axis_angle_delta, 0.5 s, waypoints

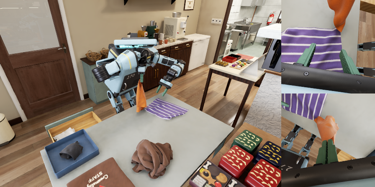R 365 -161 1132, -1 1 -100, 67 -74 -1, 2. L 391 46 943, -4 -64 -77, -100 7 0, 60. Base. Camera 1114 -904 1649, -61 60 -51, 70 72 0

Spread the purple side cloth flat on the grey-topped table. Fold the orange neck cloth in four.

right position: -0.1 0.5 0.4; rotation: 0.00 0.00 1.00 20.3; gripper: 0.3
left position: 0.0 0.0 0.1
base: 0.0 0.0 0.0
